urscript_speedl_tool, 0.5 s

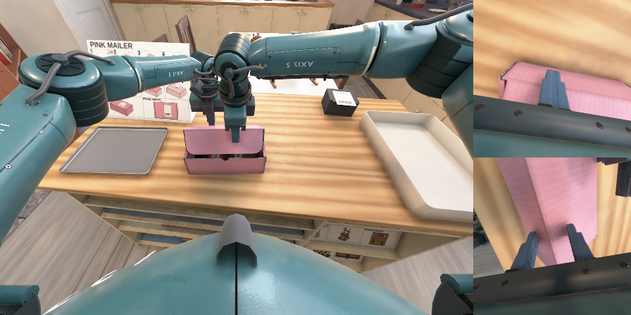R -3 316 385, 0 97 24, -2 -24 97, 45. L -90 395 518, 0 100 9, 100 0 1, 0. Base. Head 0 48. Camera 1273, 0 74 67, 100 0 0

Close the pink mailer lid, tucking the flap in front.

speedl(in_tool([0.000, -0.006, 0.028, -0.50, 0.00, 0.00]), a=5) # right
rq_move(157) # right
speedl(in_tool([0.000, 0.000, 0.000, 0.00, 0.00, 0.00]), a=5) # left
rq_move(254) # left
set_base([0.000, 0.000, 0.000])
set_head([0.00, 0.00])
